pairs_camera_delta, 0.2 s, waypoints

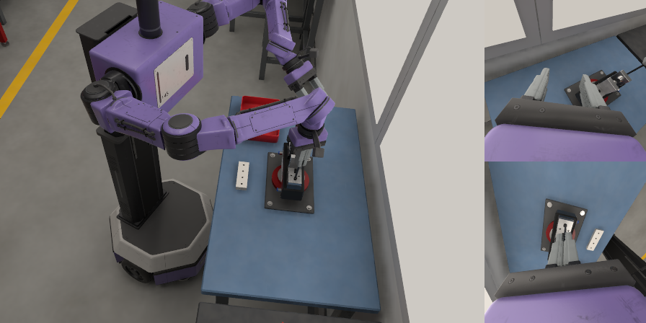R 168 -4 1210, -7 64 76, -94 21 -27, 4. L 241 -196 1360, 57 81 12, -66 55 -52, 60. Base. Camera 1980, 7 -64 -76

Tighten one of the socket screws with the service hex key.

R: position x=+1 y=+0 z=+1 rotation rx=+4.6 ry=-40.6 rz=-48.3 grip=-4 | L: position x=+0 y=+0 z=+0 | base forward=+0 left=+0 turn_left=+0.0
